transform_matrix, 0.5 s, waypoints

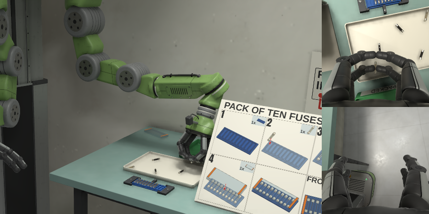R 321 -319 57, 53 20 -82, 15 -98 -13, 126, tips 18 -74 147, 18 74 147, -18 74 147, -18 -74 147. L 589 194 37, -2 -39 -92, -100 5 1, 0, tips 18 7 131, 18 -6 131, -18 -8 131, -18 9 131. Base. Camera 1387 -953 590, -61 75 -26, 77 64 4
right matrix: 0.832 0.154 0.533 0.321 0.056 -0.979 0.196 -0.319 0.552 -0.133 -0.823 0.057; gripper: 0.126; thumb: 0.018 -0.074 0.147; index: 0.018 0.074 0.147; middle: -0.018 0.074 0.147; ring: -0.018 -0.074 0.147
left matrix: -0.040 -0.999 -0.023 0.589 -0.920 0.045 -0.390 0.194 0.391 0.006 -0.921 0.037; gripper: 0.000; thumb: 0.018 0.007 0.131; index: 0.018 -0.006 0.131; middle: -0.018 -0.008 0.131; ring: -0.018 0.009 0.131
base: 0.000 0.000 0.000

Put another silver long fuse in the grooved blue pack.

right matrix: 0.832 0.154 0.533 0.321 0.056 -0.979 0.196 -0.319 0.552 -0.133 -0.823 0.056
left matrix: 0.083 -0.994 0.067 0.599 -0.865 -0.105 -0.491 0.055 0.495 -0.017 -0.869 0.053; thumb: 0.018 0.006 0.130; index: 0.018 -0.002 0.129; middle: -0.018 -0.003 0.129; ring: -0.018 0.005 0.129
